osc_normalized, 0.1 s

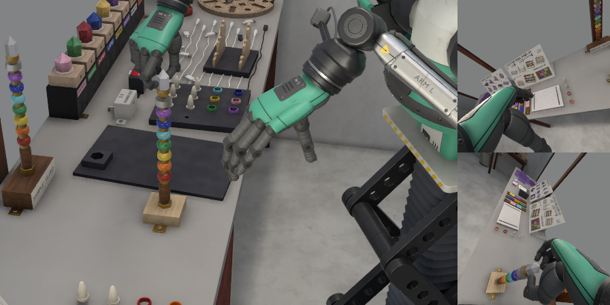R 527 -127 1102, 0 -1 -100, 70 71 0, 17, tips 17 25 107, 17 69 108, 6 43 74, -10 41 64, -22 39 58. L 432 250 1174, 0 0 -100, -100 0 0, 96, tips 15 12 123, 21 -106 124, 4 -106 125, -13 -107 122, -28 -104 102. Base. Camera 712 1075 1751, -21 -81 -55, -97 23 4

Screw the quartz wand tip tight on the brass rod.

[-0.002, 0.005, 0.002, -0.003, 0.000, 0.287, 0.66, 0.000, 0.000, 0.000, 0.000, 0.000, 0.000, 0.000, 0.000, 0.000, 0.000, 0.000, 0.000, 0.006, -0.004, 0.010, 0.000, 0.000, 0.000, 0.000, 0.000, 0.000, -1.00, 0.000, 0.000, 0.000, 0.000, 0.000, 0.000, 0.000, 0.000, 0.000, 0.000, 0.000, 0.000, 0.000, 0.000, 0.000, 0.000, 0.000, 0.000]
